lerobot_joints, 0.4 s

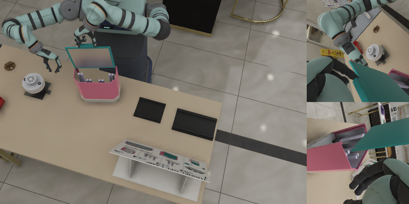R joints 70 80 -14 112 -98 94 105, 502 -230 258, 46 2 -89, -2 100 1, 17, tips 12 25 104, 20 54 105, 5 54 105. L joints 136 40 -58 77 148 -106 23, 453 -55 407, 19 11 -98, -7 99 10, 38, tips 13 -5 105, 12 -73 106, 5 -38 52. Torso joints 136. Base. Camera 1195 269 1406, -44 -1 -90, -8 100 2
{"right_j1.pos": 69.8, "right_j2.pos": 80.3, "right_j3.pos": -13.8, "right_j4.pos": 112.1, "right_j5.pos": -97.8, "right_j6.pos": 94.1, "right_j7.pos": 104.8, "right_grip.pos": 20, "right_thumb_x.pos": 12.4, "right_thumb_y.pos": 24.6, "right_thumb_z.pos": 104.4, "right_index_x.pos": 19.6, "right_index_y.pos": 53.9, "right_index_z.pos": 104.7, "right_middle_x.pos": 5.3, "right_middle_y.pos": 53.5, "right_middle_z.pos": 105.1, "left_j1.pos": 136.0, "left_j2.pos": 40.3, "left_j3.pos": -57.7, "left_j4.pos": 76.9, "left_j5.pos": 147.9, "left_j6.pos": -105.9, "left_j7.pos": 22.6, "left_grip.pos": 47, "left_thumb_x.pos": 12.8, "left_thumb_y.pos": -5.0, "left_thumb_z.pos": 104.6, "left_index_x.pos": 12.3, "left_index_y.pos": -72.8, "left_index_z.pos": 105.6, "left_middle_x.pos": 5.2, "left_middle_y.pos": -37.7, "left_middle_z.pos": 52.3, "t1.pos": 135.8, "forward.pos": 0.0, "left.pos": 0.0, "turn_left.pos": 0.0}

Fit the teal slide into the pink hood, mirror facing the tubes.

{"right_j1.pos": 69.8, "right_j2.pos": 80.3, "right_j3.pos": -13.8, "right_j4.pos": 112.1, "right_j5.pos": -97.8, "right_j6.pos": 94.1, "right_j7.pos": 104.8, "right_grip.pos": 21, "right_thumb_x.pos": 12.5, "right_thumb_y.pos": 24.3, "right_thumb_z.pos": 104.4, "right_index_x.pos": 19.9, "right_index_y.pos": 54.2, "right_index_z.pos": 104.8, "right_middle_x.pos": 4.7, "right_middle_y.pos": 53.5, "right_middle_z.pos": 105.1, "left_j1.pos": 135.3, "left_j2.pos": 40.7, "left_j3.pos": -57.5, "left_j4.pos": 78.6, "left_j5.pos": 147.6, "left_j6.pos": -105.2, "left_j7.pos": 22.6, "left_grip.pos": 28, "left_thumb_x.pos": 13.1, "left_thumb_y.pos": -15.9, "left_thumb_z.pos": 104.3, "left_index_x.pos": 13.8, "left_index_y.pos": -60.8, "left_index_z.pos": 105.4, "left_middle_x.pos": 5.2, "left_middle_y.pos": -37.3, "left_middle_z.pos": 52.7, "t1.pos": 135.8, "forward.pos": 0.0, "left.pos": 0.0, "turn_left.pos": 0.0}
